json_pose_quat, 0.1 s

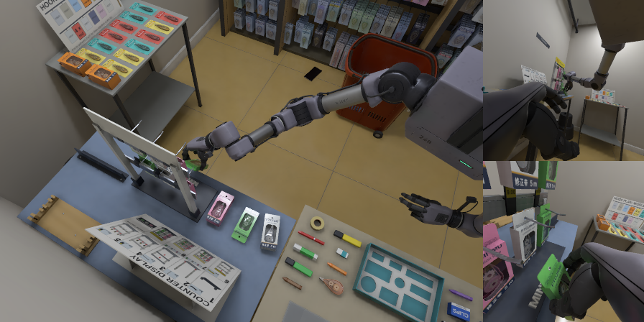R 543 -637 84, 36 9 -93, 20 -98 -1, 50, tips 15 14 124, 23 79 125, 5 80 125, -12 42 56, -28 39 51. L 80 38 53, -16 -87 -47, -76 41 -50, 63, tips 15 -8 124, 24 -86 126, 5 -86 125, -11 -40 66, -27 -38 59. Base. Camera 799 -138 1072, -35 -33 -88, -69 73 -1
{"right": {"position": [0.543, -0.637, 0.084], "rotation": [0.026, -0.977, -0.098, -0.186], "gripper": 0.050, "thumb": [0.015, 0.014, 0.124], "index": [0.023, 0.079, 0.125], "middle": [0.005, 0.080, 0.125], "ring": [-0.012, 0.042, 0.056], "little": [-0.028, 0.039, 0.051]}, "left": {"position": [0.080, 0.038, 0.053], "rotation": [0.281, 0.326, -0.792, 0.434], "gripper": 0.063, "thumb": [0.015, -0.008, 0.124], "index": [0.024, -0.086, 0.126], "middle": [0.005, -0.086, 0.125], "ring": [-0.011, -0.040, 0.066], "little": [-0.027, -0.038, 0.059]}, "base": [0.000, 0.000, 0.000]}

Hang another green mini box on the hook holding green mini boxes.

{"right": {"position": [0.545, -0.690, 0.095], "rotation": [0.036, -0.957, -0.101, -0.269], "gripper": 0.036, "thumb": [0.016, 0.028, 0.123], "index": [0.023, 0.071, 0.125], "middle": [0.005, 0.071, 0.123], "little": [-0.027, 0.039, 0.051]}, "left": {"index": [0.024, -0.085, 0.126], "ring": [-0.012, -0.040, 0.066]}}
